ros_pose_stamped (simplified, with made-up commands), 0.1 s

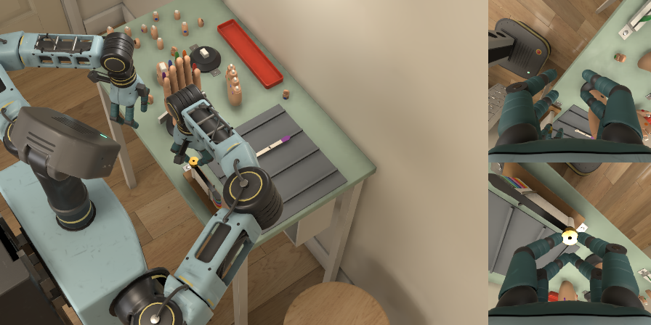R 389 164 867, 7 5 -100, -58 82 0, 17, tips 18 -16 130, 19 17 131, -19 4 130, -19 -6 130. L 321 336 895, 0 0 -100, 82 57 0, 35, tips 19 25 131, 19 -26 131, -19 -26 131, -19 26 131. Base. Camera -35 -615 2227, 31 43 -85, 80 -59 -1
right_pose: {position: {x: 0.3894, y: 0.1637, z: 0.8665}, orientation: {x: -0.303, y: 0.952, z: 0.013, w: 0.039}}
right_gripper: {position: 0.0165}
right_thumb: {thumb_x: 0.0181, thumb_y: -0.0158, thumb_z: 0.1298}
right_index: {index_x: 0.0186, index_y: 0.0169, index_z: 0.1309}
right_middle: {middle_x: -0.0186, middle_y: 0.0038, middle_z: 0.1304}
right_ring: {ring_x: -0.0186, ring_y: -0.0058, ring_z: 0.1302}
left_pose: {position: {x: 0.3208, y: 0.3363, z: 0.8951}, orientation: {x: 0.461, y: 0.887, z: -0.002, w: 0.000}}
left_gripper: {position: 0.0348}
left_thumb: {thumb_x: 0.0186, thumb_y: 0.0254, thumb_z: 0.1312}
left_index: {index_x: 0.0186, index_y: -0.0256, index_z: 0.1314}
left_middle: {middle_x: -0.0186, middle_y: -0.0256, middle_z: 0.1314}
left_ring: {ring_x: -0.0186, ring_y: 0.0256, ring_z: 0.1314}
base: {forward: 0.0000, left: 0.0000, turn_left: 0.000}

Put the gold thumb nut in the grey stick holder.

right_pose: {position: {x: 0.3803, y: 0.1710, z: 0.8669}, orientation: {x: -0.603, y: 0.797, z: 0.025, w: 0.036}}
right_gripper: {position: 0.0018}
right_thumb: {thumb_x: 0.0182, thumb_y: 0.0048, thumb_z: 0.1197}
right_index: {index_x: 0.0186, index_y: -0.0159, index_z: 0.1120}
right_middle: {middle_x: -0.0186, middle_y: -0.0271, middle_z: 0.1079}
right_ring: {ring_x: -0.0186, ring_y: 0.0245, ring_z: 0.1087}
left_pose: {position: {x: 0.3206, y: 0.3364, z: 0.8951}, orientation: {x: 0.461, y: 0.887, z: -0.002, w: 0.000}}
left_gripper: {position: 0.0352}
left_thumb: {thumb_x: 0.0186, thumb_y: 0.0256, thumb_z: 0.1312}
left_index: {index_x: 0.0186, index_y: -0.0259, index_z: 0.1314}
left_middle: {middle_x: -0.0186, middle_y: -0.0260, middle_z: 0.1314}
left_ring: {ring_x: -0.0186, ring_y: 0.0260, ring_z: 0.1314}
base: {forward: -0.0002, left: -0.0002, turn_left: 0.000}
